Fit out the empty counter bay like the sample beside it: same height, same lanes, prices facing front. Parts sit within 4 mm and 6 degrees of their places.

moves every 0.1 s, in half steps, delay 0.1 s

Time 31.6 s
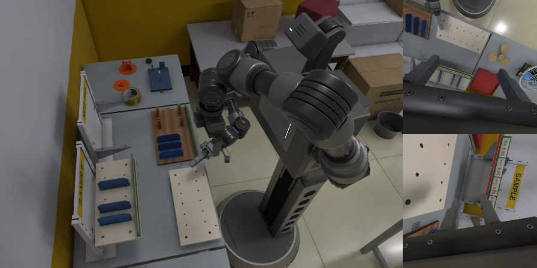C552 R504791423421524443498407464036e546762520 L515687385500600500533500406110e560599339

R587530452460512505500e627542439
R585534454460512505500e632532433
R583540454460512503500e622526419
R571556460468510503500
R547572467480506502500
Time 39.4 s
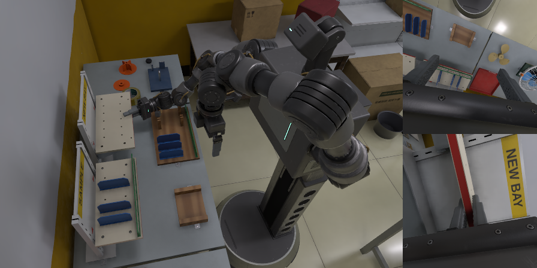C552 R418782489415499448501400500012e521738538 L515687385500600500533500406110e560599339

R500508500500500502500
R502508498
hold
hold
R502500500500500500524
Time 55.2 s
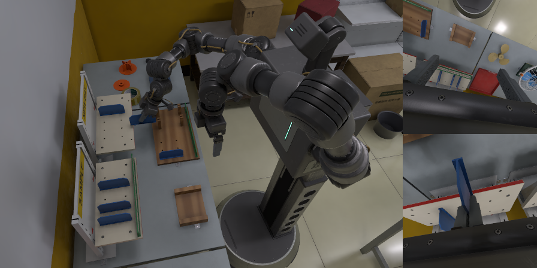C552 R435772476451586489520499402002e496707538 L515687385500600500533500406110e560599339

R375500473
R381502473
R395504476
R418508482
R450510489
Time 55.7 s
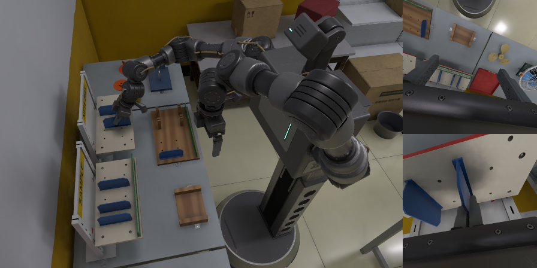C552 R410772470451586489520499402002e487708525 L515687385500600500533500406110e560599339

R476506495
hold
hold
hold
hold
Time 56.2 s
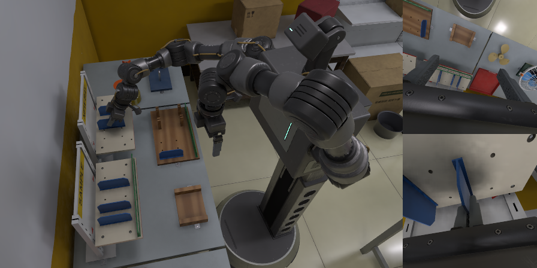C552 R405773470450586489520500402002e485708519 L515687385500600500533500406110e560599339

R502502500
R502506500
R502508500
R502510500
R502512498
R500514498
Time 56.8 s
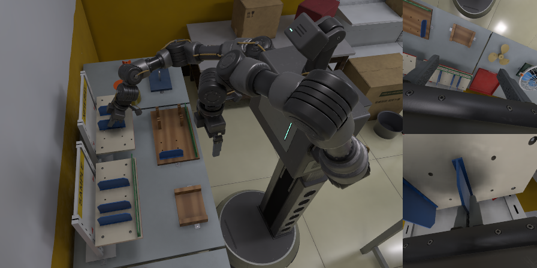C552 R406775470450586489520500402002e485709519 L515687385500600500533500406110e560599339

R500512498
R500510500
hold
hold
hold
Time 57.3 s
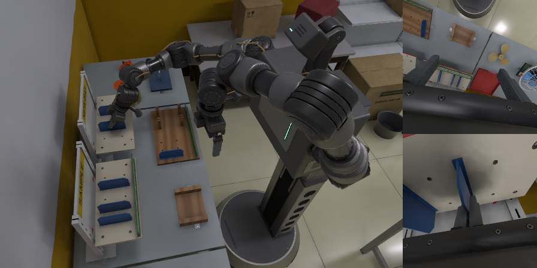C552 R405777469450586490520500402002e485710519 L515687385500600500533500406110e560599339

R500504500500500500518
hold
hold
hold
R502498500
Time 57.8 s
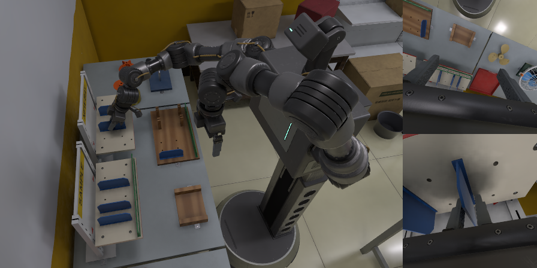C552 R405778469450586490520500402020e485710519 L515687385500600500533500406110e560599339

R526494505
R556490513
R587486520e534492565
R603484522
R615486521
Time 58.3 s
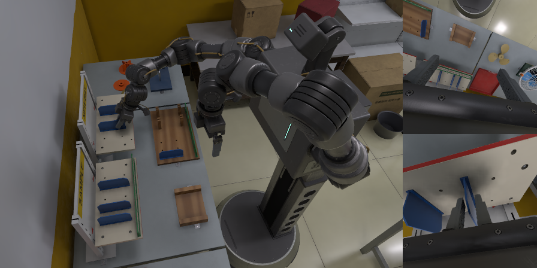C552 R417776472450586490520500402020e489710526 L515687385500600500533500406110e560599339

R618492513
R616506499
R614522483
R613538467500500498500
R611544459
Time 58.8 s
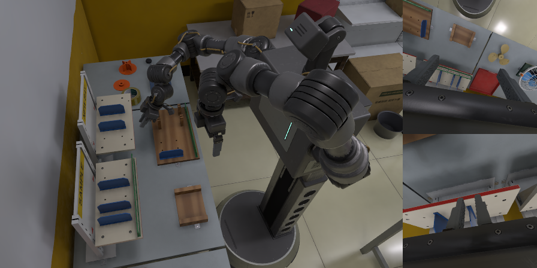C552 R444777472450586490520500402020e497710538 L515687385500600500533500406110e560599339

R607548455e497536472
R605548453500500498500e491538462
R599560460e497544460
R587576464e513556468
R567584472e530558487
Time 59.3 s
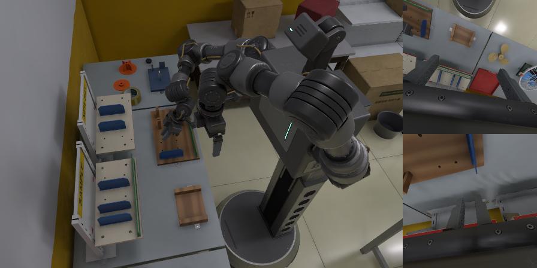C552 R469789462451586490520500402020e498719532 L515687385500600500533500406110e560599339

R548578481e540548501
R528552491e532530509
R512524498e518512508
R500504500500498500500e506500504
hold
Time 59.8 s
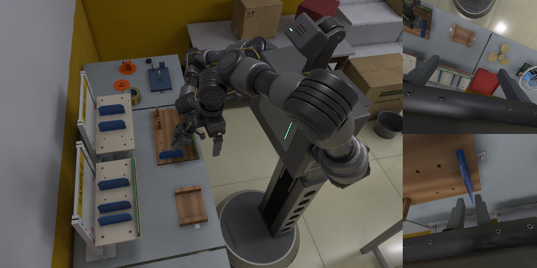C552 R478803459451587490520500402020e504729531 L515687386500600500533500406110e560599339

hold
R500500500
hold
hold
hold
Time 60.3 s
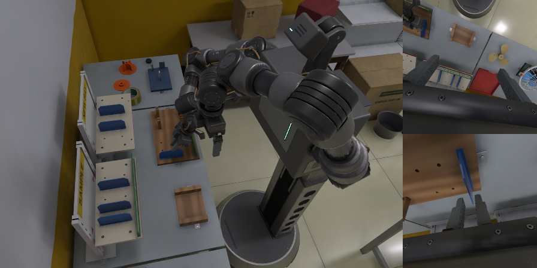C552 R477802459451587490520500402020e504729532 L515687385500600500533500406110e560599339

R494520496
R488542494
R482560496
R482560498500500500500
R484550498
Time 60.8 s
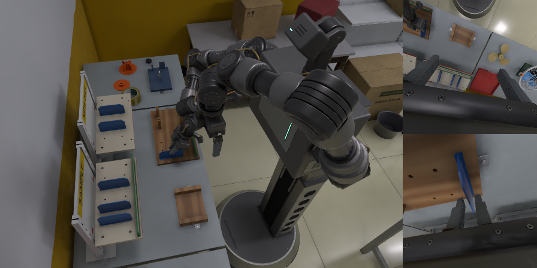C552 R475810458451587490520500402020e506730532 L515687385500600500533500406110e560599339

R488536496
R494520498
hold
hold
hold
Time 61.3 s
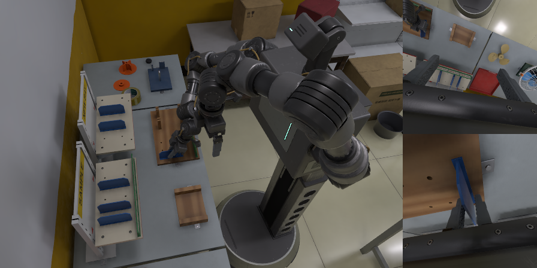C552 R473817458451587490520500402020e507733530 L515687385500600500533500406110e560598339

R500500500500500500480
hold
hold
hold
hold
hold
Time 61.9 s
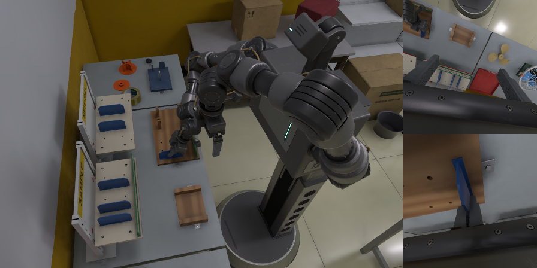C552 R473817458451587490520500402002e507733530 L515687385500600500533500406110e560599339

R500496500
R502478500
R500456500e490484504
R492428500e480476502
R478406505e470468497
R456396513e462458495
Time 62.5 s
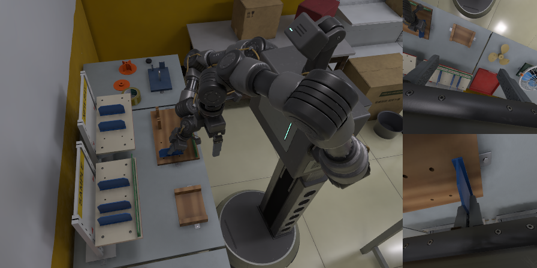C552 R473810458451587490520500402002e505730531 L515687385500600500533500406110e560599339

R436396522e456446495
R425400526502502500500e456440497
R423400524e460438501
R419402522500502502500e462426503
R414410518e462416503
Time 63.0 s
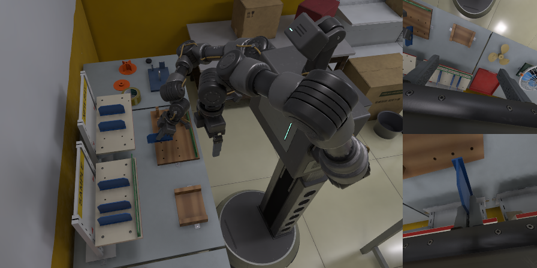C552 R457783463451587490520500402002e494714531 L515687385500600500533500406110e560598339

R402434504e462426491
R388462491e465454475
R377486479
R375498475
R377502473
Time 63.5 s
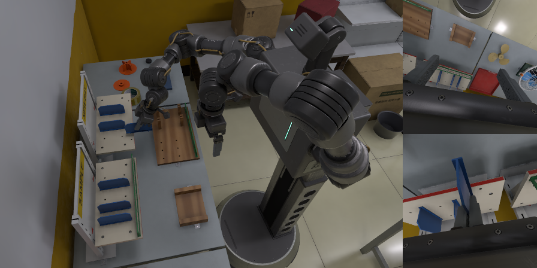C552 R431772462451586490519500402002e486704525 L515687385500600500533500406110e560599339

R385502475
R407504480
R434508486
R464508493
hold
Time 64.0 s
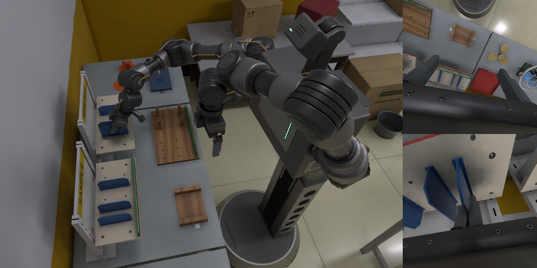C552 R409773457450586490520500402002e480705513 L515687385500600500533500406110e560599339

hold
hold
hold
R500502498
R500504498
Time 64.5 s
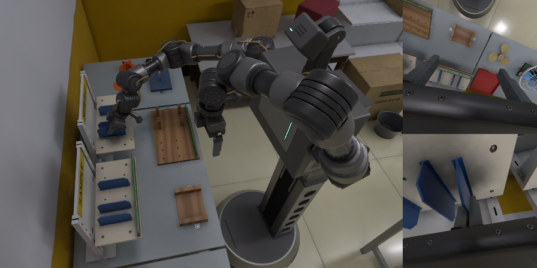C552 R408773457450586490520500402002e481705513 L515687385500600500533500406110e560599339

R502508498
R502510500
R502512500
R500512500
R500512500
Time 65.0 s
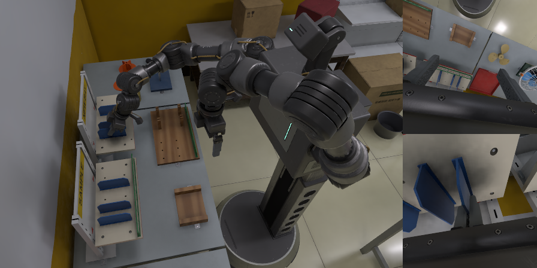C552 R408775457450586490520500402002e481706512 L515687385500600500533500406110e560599339

R500512500
R500508500
hold
hold
hold
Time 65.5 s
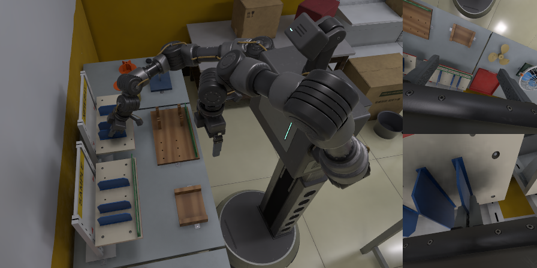C552 R408777457450586490520500402002e481707512 L515687385500600500533500406110e560599339

R500502500500500500518
hold
hold
hold
hold
hold
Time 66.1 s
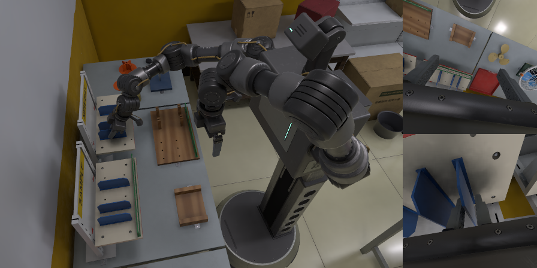C552 R408778457450586490520500402020e481707512 L515687385500600500533500406110e560599339

R512498502
R540494507
R572490514
R598484520
R611484525500498500500
R615488529500492500500
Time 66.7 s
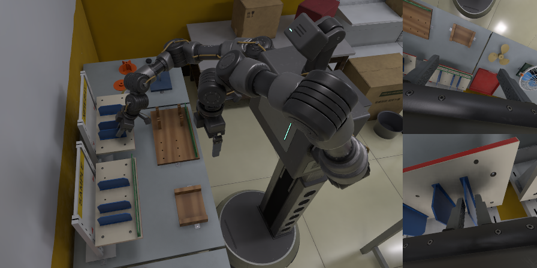C552 R422775460450586490520500402020e486708523 L515687385500600500533500406110e560599339

R609494533502484498500
R597504540504472496500
R585514544506462494500e550480577
R569520544508458494500
R561522543508456494500
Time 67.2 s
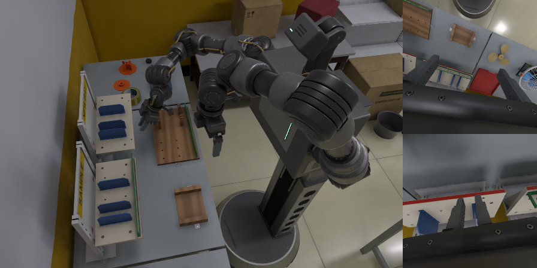C552 R444775468453587484535502406020e495706537 L515687385500600500533500406110e560599339

R557522541508456494500
R555520541506458496500
R555520541506458496500
R557522543506458496500
R555522543506458496500
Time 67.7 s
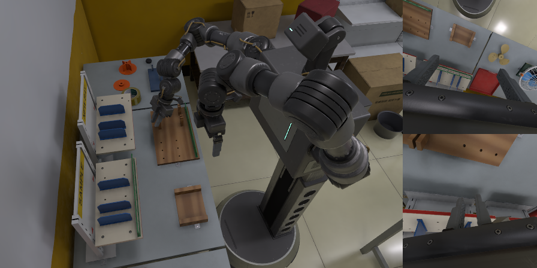C552 R458780478464590475566505425020e506701550 L515687385500600500533500406110e560599339

R555522543508458496500
R555522541508456494500
R555520541508456494500
R555520543506458496500
R557522545506458496500
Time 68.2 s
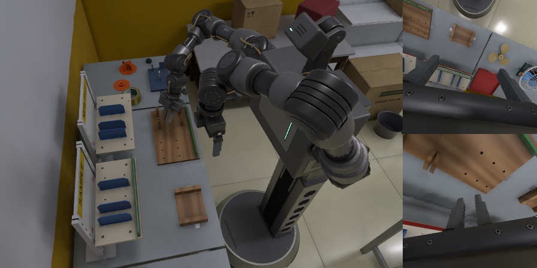C552 R472786489479593470590506456020e516695559 L515687385500600500533500406110e560599339

R557522545506458496500
R555522545508458496500
R555528545508458496500
R555538545508458494500
R555552545508458494500
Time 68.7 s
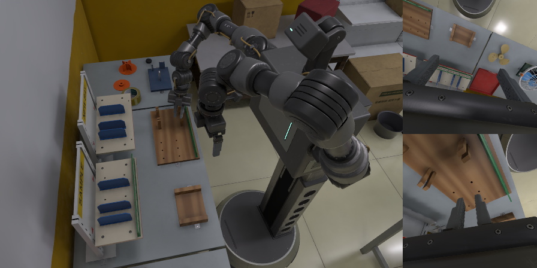C552 R485791498492595470599504486020e520692562 L515687385500600500533500406110e560599339

R553564543508460496500
R549570539506464496500
R537558531504472498500
R522534517502484498500
R508512506502494500500
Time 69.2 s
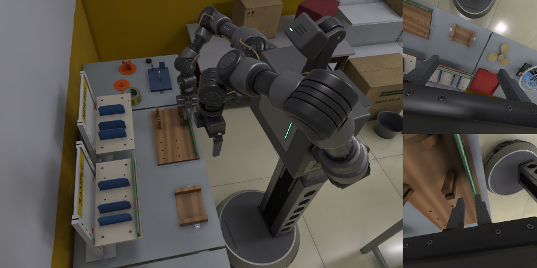C552 R496805508504596474598500517020e521696562 L515687385500600500533500406110e560599339

hold
hold
hold
hold
R500528494
